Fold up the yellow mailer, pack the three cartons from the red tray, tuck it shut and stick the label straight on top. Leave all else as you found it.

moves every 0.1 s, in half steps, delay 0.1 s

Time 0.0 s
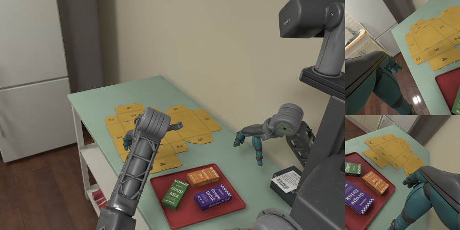C532 R572669450500600499447500585096t515488623i521606624m504606625r487607622e648685421 L482664435500600499553500415096t515512623i521394624m504394625r487393622e472661339

hold
R500496500 L500496500
R500486500e500486500 L500486500e500486500
R500472500e501470498 L500472500e500470500
R500458500e500458500 L500458500e500458500
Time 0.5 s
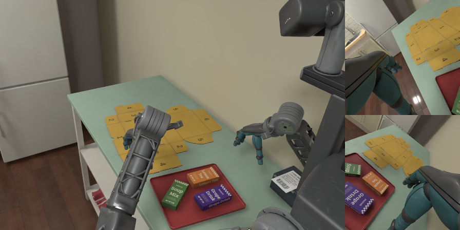C532 R572665450500600499447500585096t515488623i521606624m504606625r487607622e648682422 L482660435500600499553500415096t515512623i521394624m504394625r487393622e472658339

R500450500e494454504 L500448500e498454504
R500448500e493454506 L500446500e500454504
R499454502e497456501 L499452502e499456502
R500454500e499456502 L500456500e500456500
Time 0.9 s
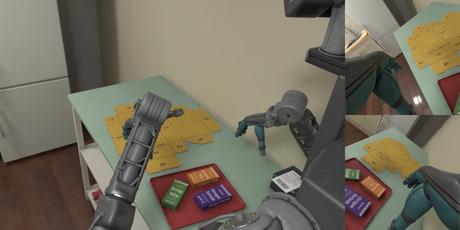C532 R572656450500600499447500585096t515488623i521606624m504606625r487607622e647673422 L482651435500600499553500415096t515512623i521394624m504394625r487393622e472649339

R500456500e500456500 L500456500e500456500
R500456500e500456500 L500456500e500456500
R500460500e503458499 L500460500e501458498
R500458500e500458500 L500460500e500458500
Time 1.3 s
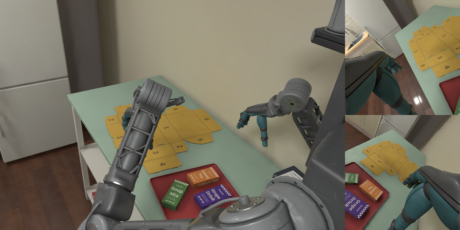C532 R572645450500600499447500585096t515488623i521606624m504606625r487607622e647664422 L482641435500600499553499415096t515512623i521394624m504394625r487393622e472640339

R500458500e500458500 L500458500e500458500
R500458500e500458500 L500458500e500458500
R500458500e501458498 L500458500e500458500
R500466500e507460494 L500466500e502460496
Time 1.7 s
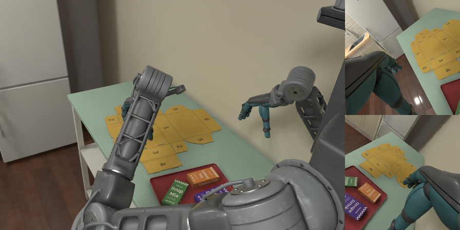C532 R572638450500600499447500585096t515488623i521606624m504606625r487607622e647655422 L482633435500600499553499415096t515512623i521394624m504394625r487393622e472631339

R500478500e510468491 L500478500e502468494
hold
hold
hold
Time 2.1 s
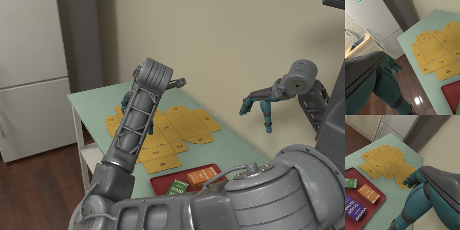C532 R572635450500600499447501585096t515488623i521606624m504606625r487607622e648651421 L482631435500600499553499415096t515512623i521394624m504394625r487393622e472627338

L500496500
hold
hold
R500506500498502499500
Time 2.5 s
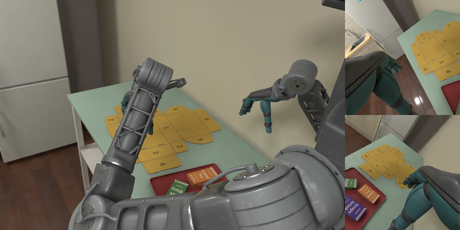C532 R572635450500600499447500585096t515488623i521606624m504606625r487607622e648651421 L482630435500600499553500415096t515512623i521394624m504394625r487393622e472627339

R500524496496508498500
R497548490495516496500 L500500500
R498570484493522495500
R501588477494528493500e516526444
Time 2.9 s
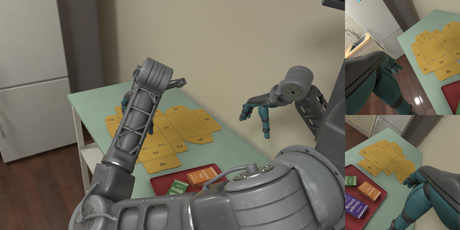C532 R572644448502600496456505590096t515488623i521606624m504606625r487607622e650654417 L482630435500600499553500415096t515512623i521394624m504394625r487393622e472627339

R506606464495532491500e520530430
R512618449496536490500e526528420
R517624436498536488500e532524411
R523624421503534488500e533520403
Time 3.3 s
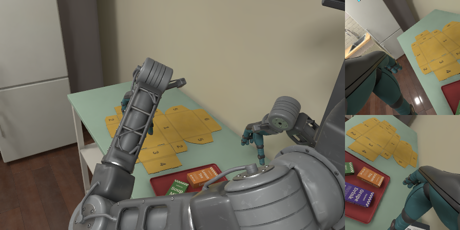C532 R575670436508599491483510598096t515488623i521606624m504606625r487607622e655659401 L482630435500600499553499415096t515512623i521394624m504394625r487393622e472627339

R528618405507532488500e537514398
R532606394511530489500e538506397
R533590386512524492500e538496395
R532572379513518494500e538490397
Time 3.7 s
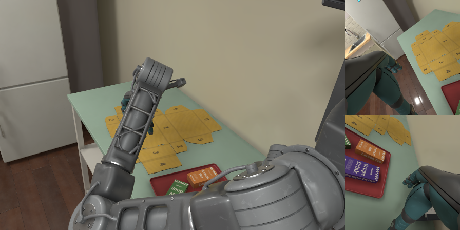C532 R581689417513599496501504600096t515488623i521606624m504606625r487607622e663661379 L482630435500600499553499415096t515512623i521394624m504394625r487393622e472627339

R529552380515514500500e535482404
R527536386514512502500e533478414
R520520396514508503500e527476422
R515510409511504505500e522476435
